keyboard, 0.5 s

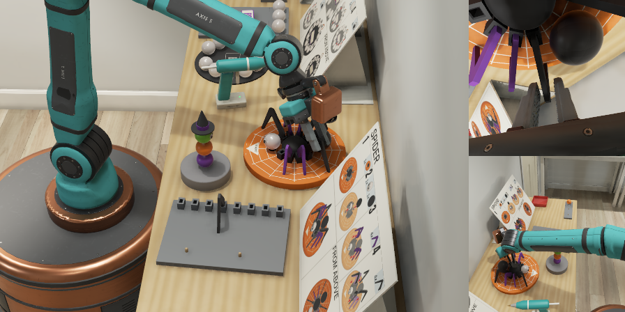R 170 1154 1389, 37 83 -42, 75 0 67, 20. Camera 2042, -2 65 76, 100 3 0

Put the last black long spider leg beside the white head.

> a5 r21 w3
